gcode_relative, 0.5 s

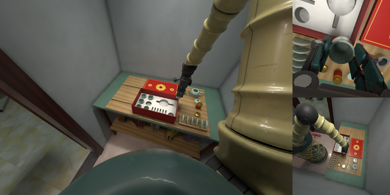R 610 -424 190, 0 1 -100, 85 -53 0, 47. Base. Head -14 47. Camera 128 -20 732, 67 -17 -73, -25 -97 0

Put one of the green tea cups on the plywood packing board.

G91 G1 X-24.0 Y-100.9 Z-49.3 A0.0 B0.0 C0.0 S41.2
